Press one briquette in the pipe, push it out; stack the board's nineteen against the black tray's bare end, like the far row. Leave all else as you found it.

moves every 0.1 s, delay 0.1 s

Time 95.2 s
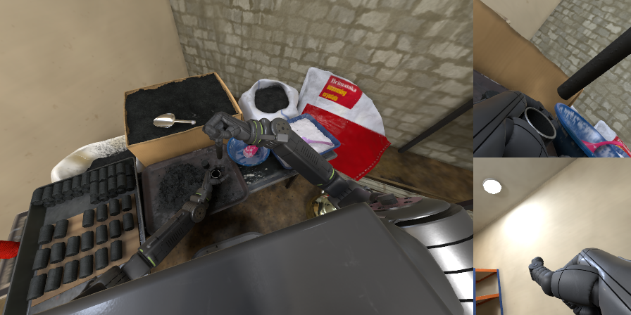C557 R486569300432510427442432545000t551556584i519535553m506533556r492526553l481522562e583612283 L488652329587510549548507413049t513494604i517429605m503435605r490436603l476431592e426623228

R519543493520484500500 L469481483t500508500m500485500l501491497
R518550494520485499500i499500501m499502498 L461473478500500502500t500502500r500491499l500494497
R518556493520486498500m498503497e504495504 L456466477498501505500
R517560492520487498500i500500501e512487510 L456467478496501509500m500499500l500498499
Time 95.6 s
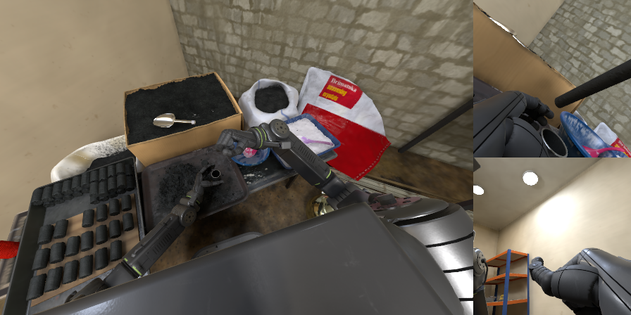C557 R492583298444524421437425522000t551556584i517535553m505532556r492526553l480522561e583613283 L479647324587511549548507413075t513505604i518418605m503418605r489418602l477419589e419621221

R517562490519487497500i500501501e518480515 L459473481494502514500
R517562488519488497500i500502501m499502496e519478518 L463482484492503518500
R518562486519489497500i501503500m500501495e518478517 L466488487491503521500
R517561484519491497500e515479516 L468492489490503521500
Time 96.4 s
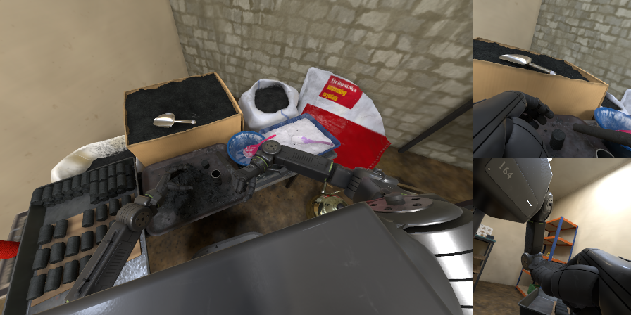C557 R504628290467560427433431473000t551556584i518535554m504532556r492526554l480522561e592601291 L453637313576553538541507409075t513504604i518417605m503417605r489417602l477417588e412615202

R515561489522492495500m501502495e499495507 L472496491490503521500
R514558492523493494500e498498503 L473496491490503521500
R514555494523494494500i501502501m499501495e499501499 L473496491490503521500
R512551496523494494500e498503498 L473496491490503522500
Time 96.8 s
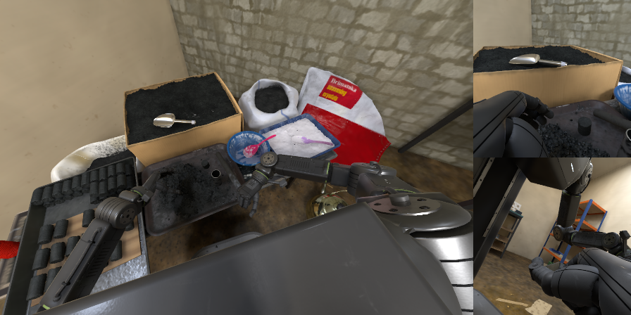C557 R510650286477578442433444451000t551556584i516534552m505532555r492526553l480522561e592599294 L443636310560575528536505407075t513504604i518417605m503417605r489417602l477417588e406611203

R511549498523495494500e498506496 L473496491490503522500
R508543500520496495500e498507494 L473497491490503521500
R506534502517498496500 L474497491490502521500
R504523502512499497500 L479497493492502517500
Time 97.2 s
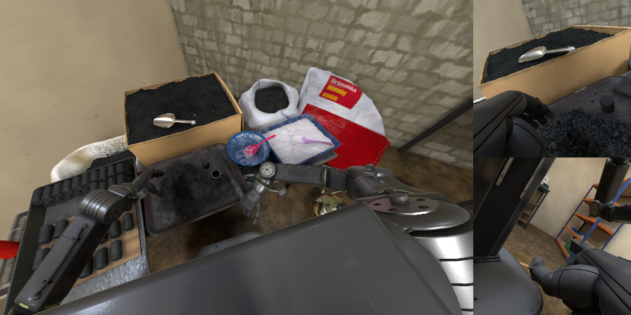C557 R514670287486593465434465434000t551556584i517534553m505532555r492526553l480522561e591602292 L431636306537592514532502405075t513504604i518417605m503417605r489417602l477417588e397604206

L488498496
L495499498498501504500
hold
R500500499
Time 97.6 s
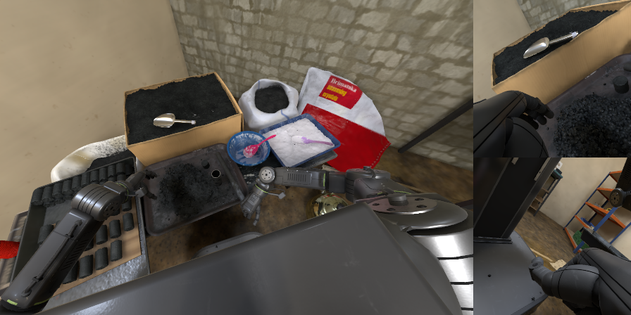C557 R515675287488595473434472431000t551556584i517534553m505532555r492526553l480522561e591602291 L427635304525596508530500405075t513504604i518417605m503417605r489417602l477417588e396603208

hold
hold
L501499500
hold
L502499500
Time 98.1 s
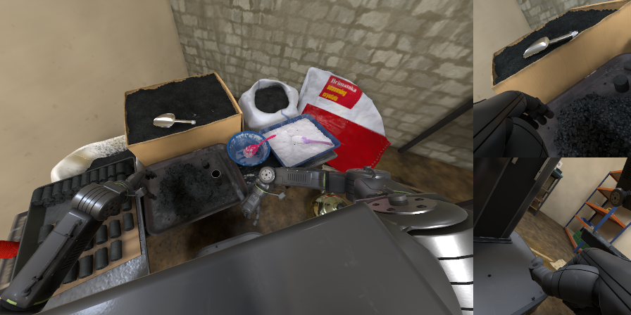C557 R515675287488595473434472431000t551556584i517534553m505532555r492526553l480522561e591602291 L427635304525596508530500405075t513504604i518417605m503417605r489417602l477417588e396603208

hold
hold
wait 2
Ri500501500m500502498
Rm500501499
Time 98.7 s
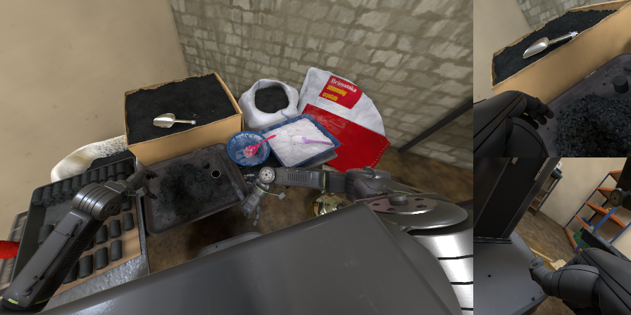C557 R515674287488595473434472431000t551556584i517534553m505532555r492526553l480522561e591602291 L427635304525596508530500405075t513504604i518417605m503417605r489417602l477417588e396603208

Ri500500501m500500499r500501500
Rt501499501i500501501m500501500r500501501l500501501
Rt501498501l499501501
Rt501497501i500502501m500502500r499502501l499501501
